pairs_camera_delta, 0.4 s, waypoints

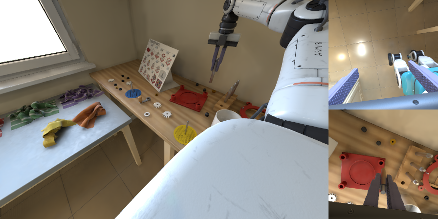R 282 -230 615, 1 74 67, 86 34 -39, 15. L -323 214 0, 0 73 68, 70 -49 52, 128. Base. Head -46 43. Camera 465, 0 -73 -68

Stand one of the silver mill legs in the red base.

R: position x=-3 y=+38 z=+47 rotation rx=+0.5 ry=+0.0 rz=+0.7 grip=-15 | L: position x=+1 y=+0 z=+0 | base forward=+0 left=+0 turn_left=+0.0 | head pan=+0.1 tilt=+0.0
